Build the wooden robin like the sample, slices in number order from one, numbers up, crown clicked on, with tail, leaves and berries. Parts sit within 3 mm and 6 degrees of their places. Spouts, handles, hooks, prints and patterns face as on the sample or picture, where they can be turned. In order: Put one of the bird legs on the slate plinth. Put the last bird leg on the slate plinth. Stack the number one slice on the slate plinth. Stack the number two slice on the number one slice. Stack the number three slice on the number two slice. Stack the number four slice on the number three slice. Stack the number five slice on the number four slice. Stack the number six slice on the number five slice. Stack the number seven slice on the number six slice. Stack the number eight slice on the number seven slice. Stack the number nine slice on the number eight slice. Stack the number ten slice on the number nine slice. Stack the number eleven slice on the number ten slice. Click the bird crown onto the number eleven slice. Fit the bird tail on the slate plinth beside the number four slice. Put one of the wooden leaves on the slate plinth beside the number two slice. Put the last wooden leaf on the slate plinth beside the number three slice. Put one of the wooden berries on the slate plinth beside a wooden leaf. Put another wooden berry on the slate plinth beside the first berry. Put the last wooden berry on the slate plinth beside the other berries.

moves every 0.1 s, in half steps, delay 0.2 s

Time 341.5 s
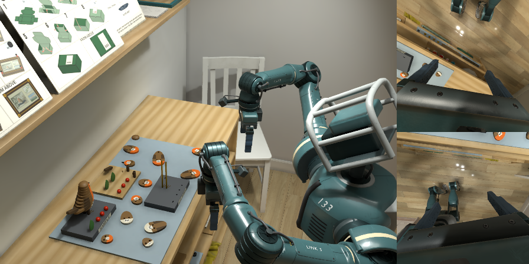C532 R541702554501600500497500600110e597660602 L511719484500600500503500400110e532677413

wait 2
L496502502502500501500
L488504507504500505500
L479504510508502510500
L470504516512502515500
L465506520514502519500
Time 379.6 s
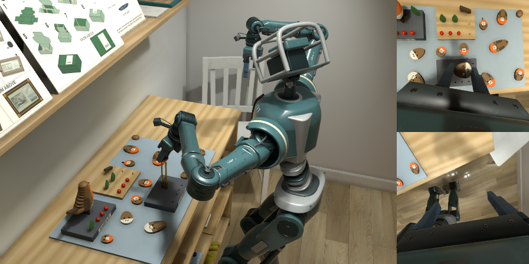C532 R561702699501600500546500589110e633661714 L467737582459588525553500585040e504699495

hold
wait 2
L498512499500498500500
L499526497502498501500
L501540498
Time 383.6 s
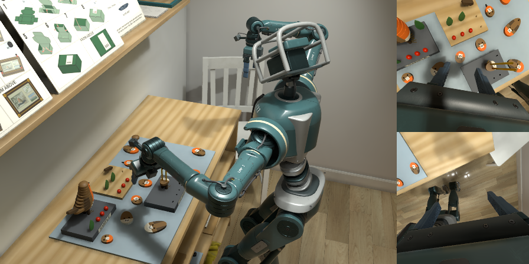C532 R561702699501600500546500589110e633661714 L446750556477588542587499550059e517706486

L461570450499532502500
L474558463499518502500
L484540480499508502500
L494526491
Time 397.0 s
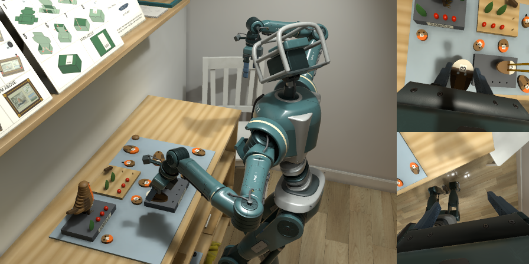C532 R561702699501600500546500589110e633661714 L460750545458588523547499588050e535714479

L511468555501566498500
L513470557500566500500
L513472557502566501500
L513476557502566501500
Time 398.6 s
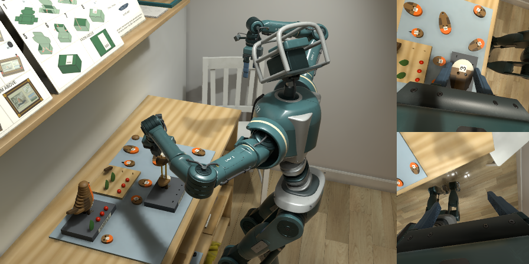C532 R561702699501600500546500589110e633661714 L469737584514587546595501470050e502698497

L500512500
L499524502
L497534501
L498540499
L500556500
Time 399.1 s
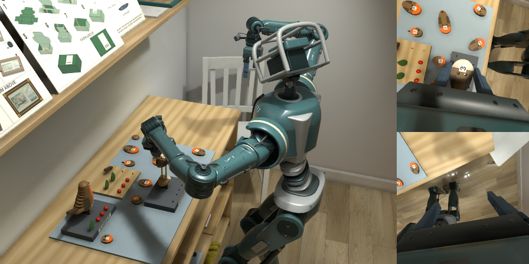C532 R561702699501600500546500589110e633661714 L469739584514588546595501470050e502699497

L500566500
L500568500
L500560500
L500544500
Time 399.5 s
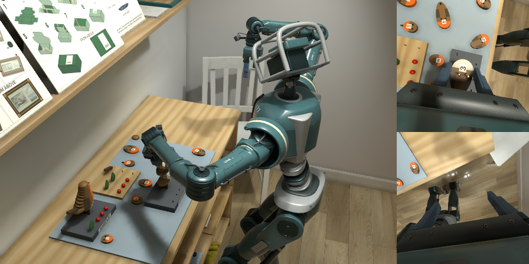C532 R561702699501600500546500589110e633661714 L469753584514588546595500470050e502702496

L500528500
L498512499
hold
hold
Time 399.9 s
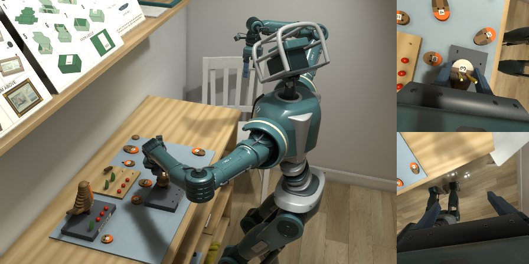C532 R561702699501600500546500589110e633661714 L469761584514588546595501470050e501703497

hold
L500500500500500500510
L500502500499500502509
hold
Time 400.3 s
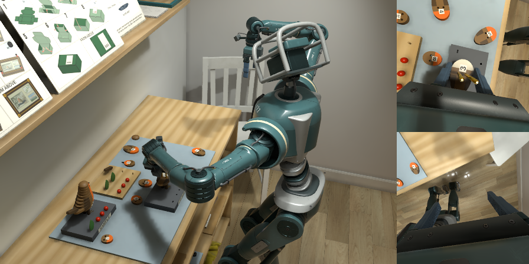C532 R561702699501600500546500589110e633661714 L469761584514588546595501470051e502703497

hold
hold
hold
L501486503500500500508
L502472508
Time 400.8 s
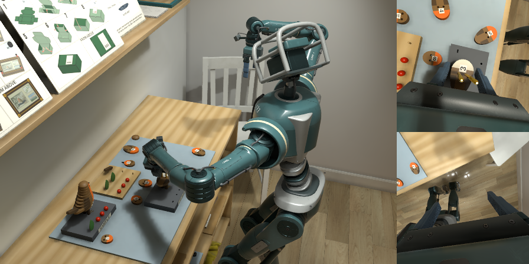C532 R561702699501600500546500589110e633661714 L469761584513588546595501470059e501703497

L505464525496496499500
L508464546492492502500
L505466573483488503500e447460561
L500472591477482506500e432448592
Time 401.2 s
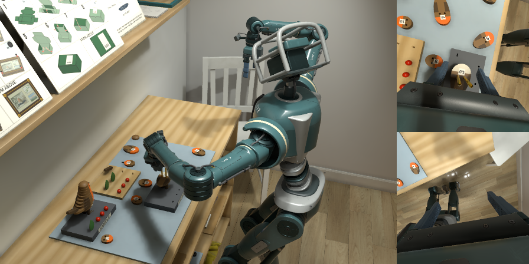C532 R561702699501600500546500589110e633661714 L470754590512589544596501473067e498701500

L487490602471478507500
L480510607469476506500
L471530601471476504500
L468544594470476502500
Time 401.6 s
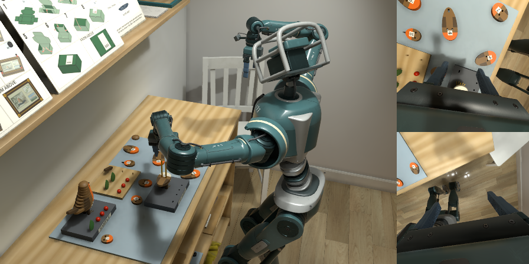C532 R561702699501600500546500589110e633661714 L468751608504596529599500485067e487693516

L466556583473478501500
L468560570476480501500
L474558550483486501500
L481552533490492501500
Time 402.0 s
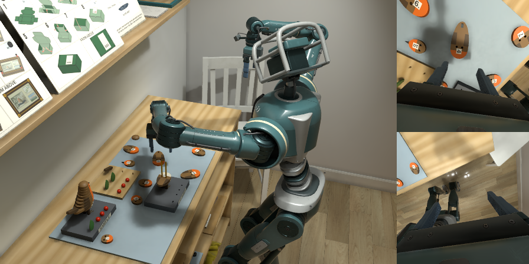C532 R561702699501600500546500589110e633661714 L461763629500600506600499504067e477691555

L488540514
L495528504
hold
L500504500
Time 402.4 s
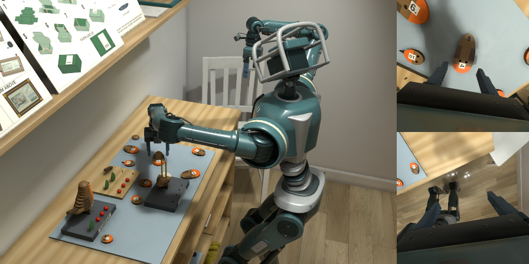C532 R561702699501600500546500589110e633661714 L458771634500600501600500507067e477696563

hold
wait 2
L500518500
L500536500e500510507
L500538500
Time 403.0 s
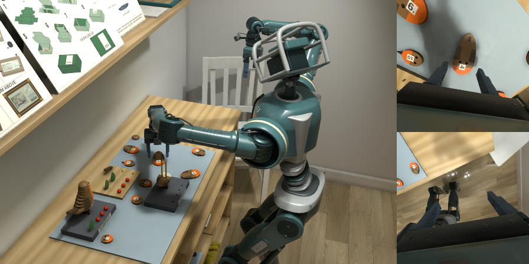C532 R561702699501600500546500589110e633661714 L458772634500600502600500507067e477696563

L500526500
L501516498
hold
hold
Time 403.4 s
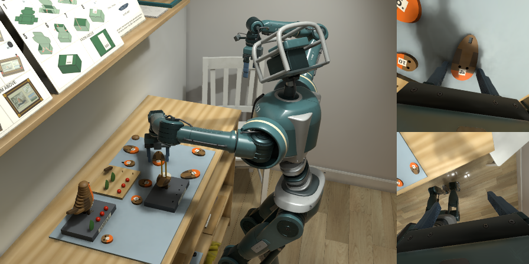C532 R561702699501600500546500589110e633661714 L458779634500600501600500507067e477699565

hold
hold
L500500500500500500478
hold
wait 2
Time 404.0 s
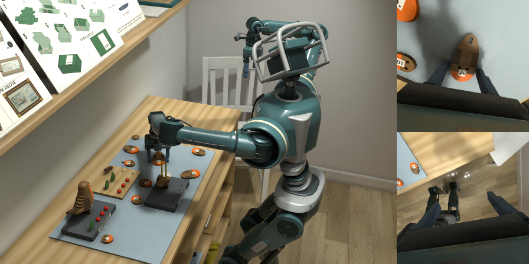C532 R561702699501600500546500589110e633661714 L458779634500600502600500507058e477699565

hold
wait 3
L501480498500498500500
L502458494500492500500
L502444482500474500500
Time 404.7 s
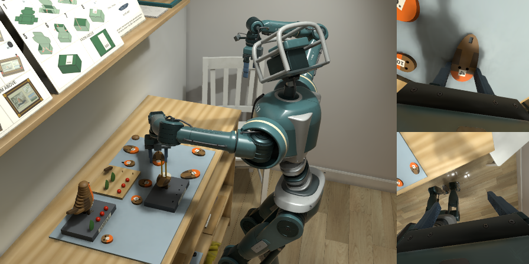C532 R561702699501600500546500589110e633661714 L458779633500600501600500507053e477698564

L506444470500456500500
L505450467500444500500
L505458467500438500490
L507464468500434500500
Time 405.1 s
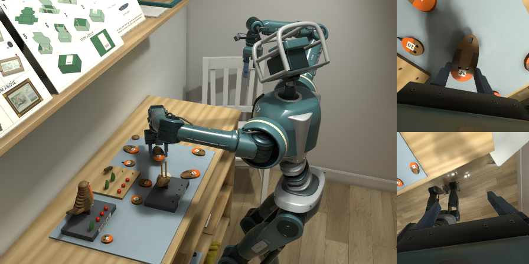C532 R561702699501600500546500589110e633661714 L459768629499600502595500530053e477691557

L508466467498434499500
L506466466498436499500e509470468
L506466466500436500500e511470466
L506466466500434500500e512472464
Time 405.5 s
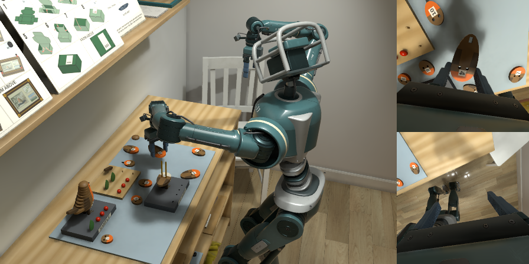C532 R561702699501600500546500589110e633661714 L461760622500600501570499571053e479686550

L507466464498434499500
L507466464500436500500
L507468464500436500500
L507470464500434500500
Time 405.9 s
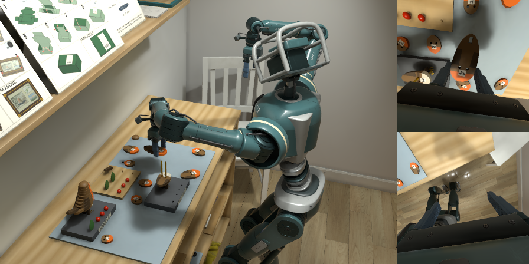C532 R561702699501600500546500589110e633661714 L462752614499600501529499596053e481680542

L507470464498434499500
L508470462498436499500
L507470461500436500500e520480463
L508470459500434500500e522480464
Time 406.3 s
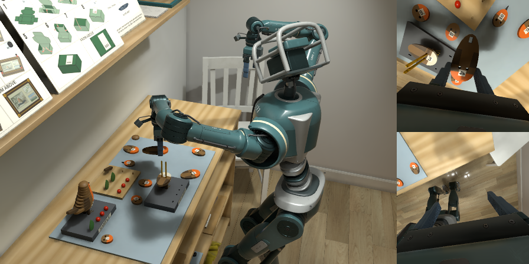C532 R561702699501600500546500589110e633661714 L464746607500600501481499598053e484677534

L509472461500436500500e522484464
L508474459500436500500
L508476459498436499500e517502461
L509476458498434499500e514512457
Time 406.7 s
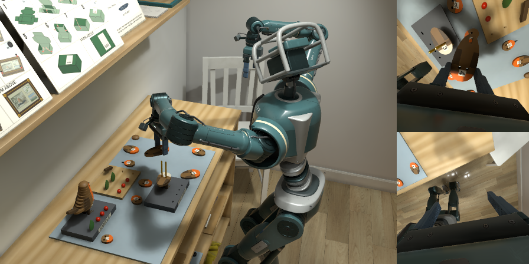C532 R561702699501600500546500589110e633661714 L465741599499600502443498582053e488674528

L508480455500438500500
L509490451500448500500
L509504453500462500500
L508516469498480499500
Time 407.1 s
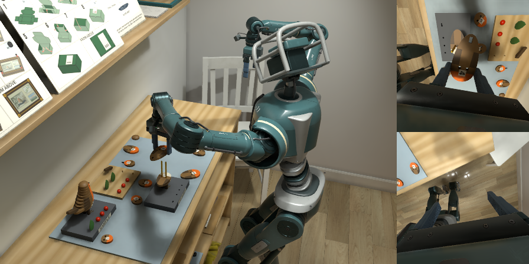C532 R561702699501600500546500589110e633661714 L467735588499600502409499542053e493676516

L503518488498494499500
L499514497
hold
hold
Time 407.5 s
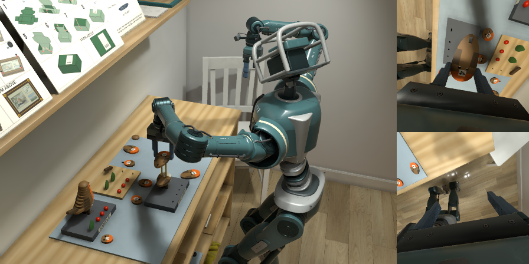C532 R561702699501600500546500589110e633661714 L468738583500600501405499530053e494678512

hold
hold
L502510501
L503520502502500501500
L502528501e493524496
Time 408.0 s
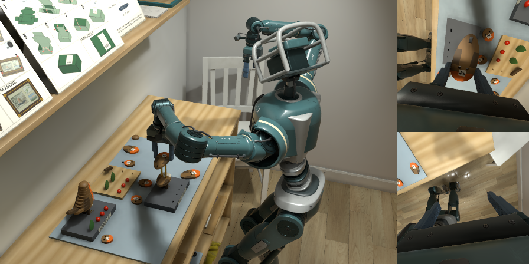C532 R561702699501600500546500589110e633661714 L468739583500600501405499530053e494678512

L500534500
L500550500
L500562500
L500564500
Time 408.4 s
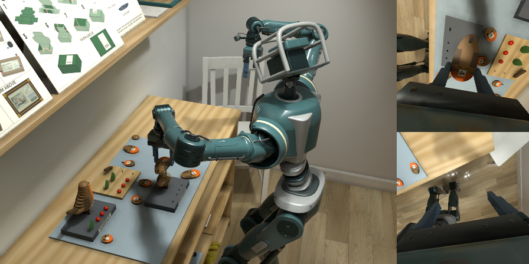C532 R561702699501600500546500589110e633661714 L469746583499600502405499530053e493682512

L500554500e489532502
L500540500
L500524500
L500510500
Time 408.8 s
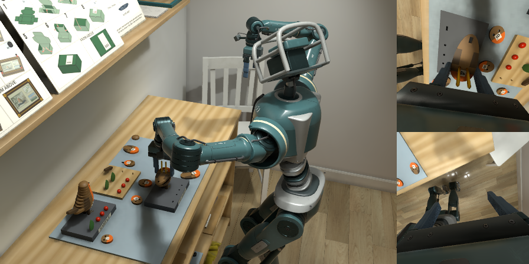C532 R561701699501600500546500589110e633661714 L469758583500600502405499530053e491687512

hold
hold
L500500500500500500510
L500500500500500500508
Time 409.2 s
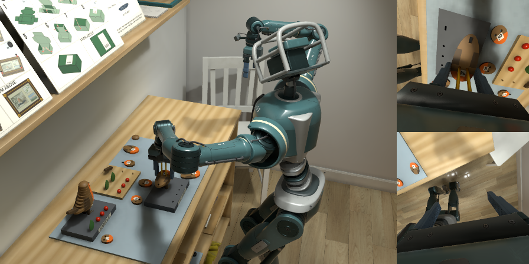C532 R561702699501600500546500589110e633661714 L468760583499600502405499530053e490689512

hold
hold
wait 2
L502482501500500500507
L506466506500504500500
